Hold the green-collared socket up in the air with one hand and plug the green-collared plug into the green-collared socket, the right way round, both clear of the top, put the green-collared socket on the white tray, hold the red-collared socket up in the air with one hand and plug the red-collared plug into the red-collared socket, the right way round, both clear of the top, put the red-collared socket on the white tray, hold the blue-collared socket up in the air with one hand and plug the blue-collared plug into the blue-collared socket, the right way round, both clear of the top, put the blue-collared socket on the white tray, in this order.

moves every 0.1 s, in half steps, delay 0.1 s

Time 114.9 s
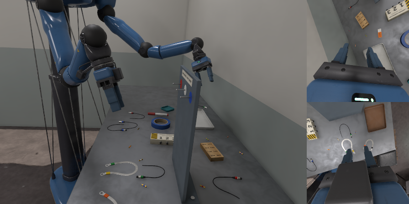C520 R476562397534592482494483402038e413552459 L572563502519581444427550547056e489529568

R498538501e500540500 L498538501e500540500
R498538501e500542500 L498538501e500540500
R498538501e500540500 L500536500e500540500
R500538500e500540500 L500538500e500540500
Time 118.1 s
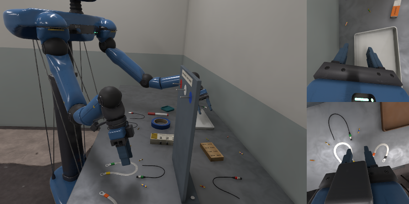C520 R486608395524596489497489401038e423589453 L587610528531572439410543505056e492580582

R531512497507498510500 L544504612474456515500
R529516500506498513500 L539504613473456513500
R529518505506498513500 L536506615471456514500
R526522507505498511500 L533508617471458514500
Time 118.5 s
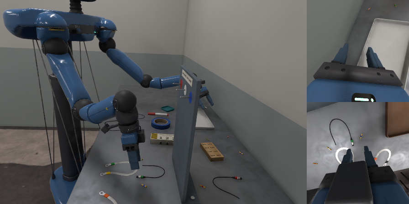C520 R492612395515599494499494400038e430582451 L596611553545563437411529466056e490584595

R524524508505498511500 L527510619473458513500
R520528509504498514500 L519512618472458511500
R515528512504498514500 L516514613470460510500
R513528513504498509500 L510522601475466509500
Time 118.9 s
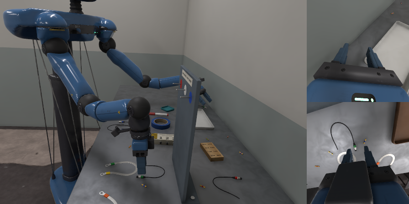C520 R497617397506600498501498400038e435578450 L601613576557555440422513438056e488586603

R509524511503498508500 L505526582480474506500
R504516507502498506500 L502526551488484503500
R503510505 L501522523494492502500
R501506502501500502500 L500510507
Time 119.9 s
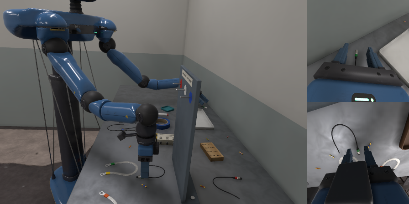C520 R499622399500600500502500400038e438574450 L602619592565550443434500425056e485589611

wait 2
R498502501500500500490 L500502500500498500472
R498506501 L501506497500496500500
R500508500 L501508497
R500510500500502500500 L503510498500496500500
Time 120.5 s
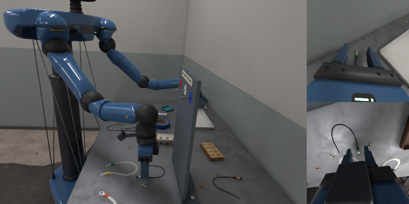C520 R498623399500600500502500400030e438574451 L602620591566550444436500424042e485589610

R498510501 L503510498
R498510501 L501510497501498502500
R500510500 L500510500
R500510500 L498510501
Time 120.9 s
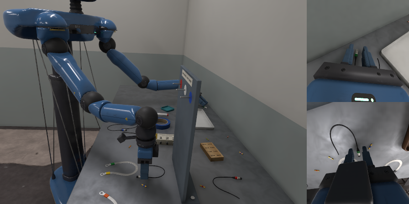C520 R498626399500600500501500400028e438575451 L603623591567551446437500422028e485589610

R498510501 L498510501
R498512501 L500512500
R500512500 L500510500
R500510500 L500510500
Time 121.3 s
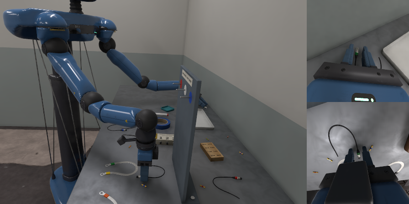C520 R498628399500600500501500400028e438575451 L603625591567551446437500422028e485589610

R500508500 L500510500
R498512501 L499512503
R498516501 L499516503
R502502499 L502502499
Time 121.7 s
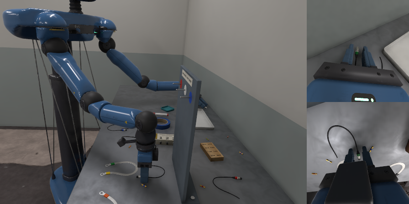C520 R498629399501600500501500400028e438575451 L603626591567550445437500422028e485588610

R500502500 L502502499501500502500
hold
hold
hold
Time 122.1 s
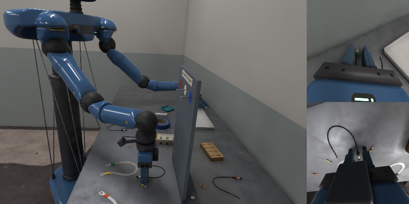C520 R499629399500600500501500400028e438575451 L603626591567550445437500422028e485589610

hold
R497502502 L498502504
L496504505503500501500
R497502502500500500472 L498504504503500501472
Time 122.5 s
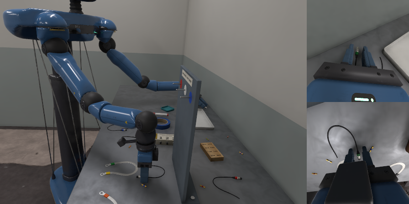C520 R498629399500600500501500400028e438575451 L603626591567550446437500422028e485589610

L498504504
hold
hold
hold
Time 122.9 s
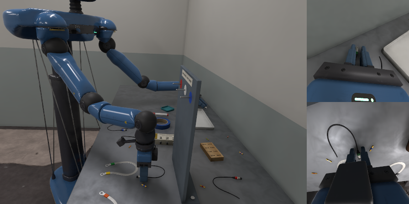C520 R498629399500600500501500400009e437576451 L602626591567550446437500422009e485589610

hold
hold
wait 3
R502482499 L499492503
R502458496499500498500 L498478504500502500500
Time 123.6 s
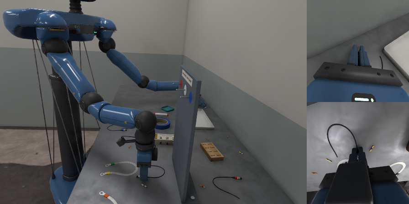C520 R498629400500600500501500400009e437576451 L602626591567551446437500422009e484590610

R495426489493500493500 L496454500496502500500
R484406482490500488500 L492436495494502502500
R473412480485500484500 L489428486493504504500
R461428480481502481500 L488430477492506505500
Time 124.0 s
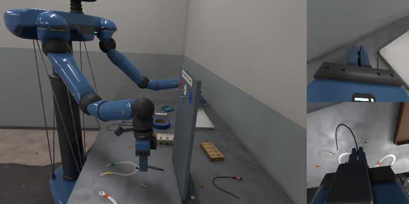C520 R496612396507600494501494400009e434579451 L601615591566550444436497423010e484590610

R454442484479502478500 L489434469490508507500
R456448495478502476500 L489438464490508507500
R475444521480510473500 L488440460488510508500
R498436549485520469500 L488442455487510509500
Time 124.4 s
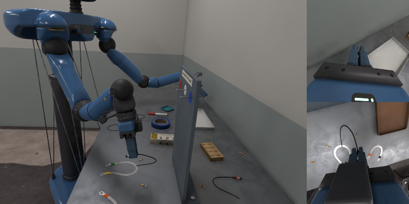C520 R487599395524594477496477403009e425590456 L598601584560549436432489427008e486588609

R528436573493528467500 L488446453488510510500
R551442586504530466500 L489448450488512510500
R565450594513530468500 L488452448489512512500
R569456596518530469500 L486452445489512512500
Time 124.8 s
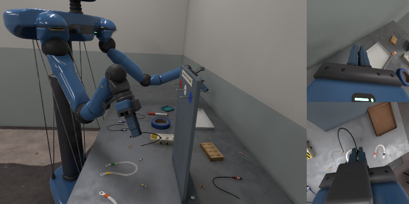C520 R494585411541585468470479407009e428593465 L596589573550547427428476435008e491583607

R568460599522528471500 L482454443489514512500
R565462601523526473500 L479456442490514514500
R562464603527526475500 L476462441490514514500
R558468605530524476500 L474464441490516514500
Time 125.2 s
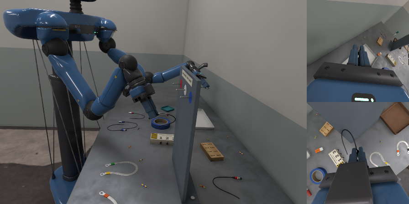C520 R509577433552581471448503415009e436591474 L592579560538545419425464445008e494579603

R558470608532524479500 L470470439489518516500
R556470609531524482500 L467474438490518518500
R554472610532524484500 L464484437492520517500
R553474608535524484500 L463488438492520517500
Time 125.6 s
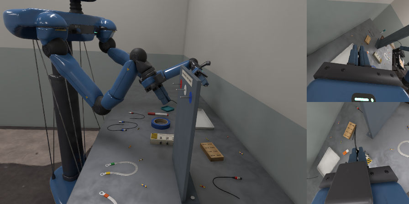C520 R522570458559578479435530430009e443588484 L585573546521543412424451458008e497575598

R555478607537522488500 L460496438490520518500
R560482607538522492500 L459504441490520518500
R565490604537524498500 L459510441490520518500
R572496596534524502500 L458514442490520518500
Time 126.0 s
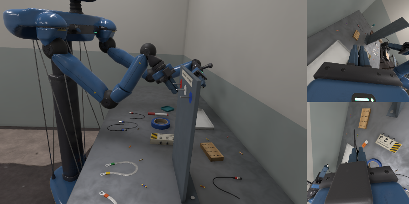C520 R536566481562578490427552455009e451581494 L576573533501538407426438474008e499572592

R579508578530520507500 L459516443492518517500
R581520555525518510500 L460514442492518517500
R573530524519514511500 L462512441492518517500
R562538500511510514500 L465508439494516516500
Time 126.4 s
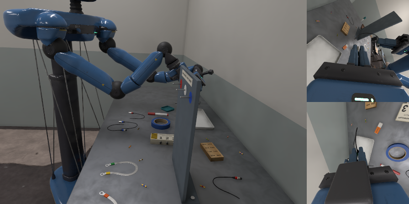C520 R553569497555583498419554478009e459569499 L567577520483530406433427489008e499571586

R547540481507506515500 L476504444495510510500
R533536474505502511500 L486502452497506507500
R519526478503502508500 L493500467
R510516482500502504500 L497498481500502500500
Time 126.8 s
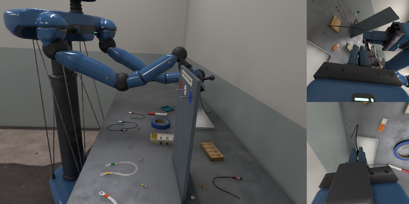C520 R563577494547588501413546485009e464560496 L562578508474526407438421496008e500567581

hold
L499498498
R500500500
hold
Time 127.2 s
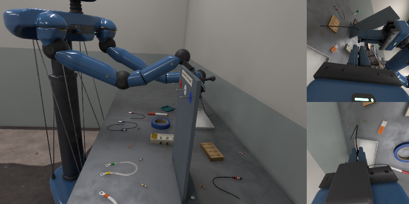C520 R564578492546589500412545485009e464559496 L562578506473526407438422496008e500566580

hold
hold
hold
hold
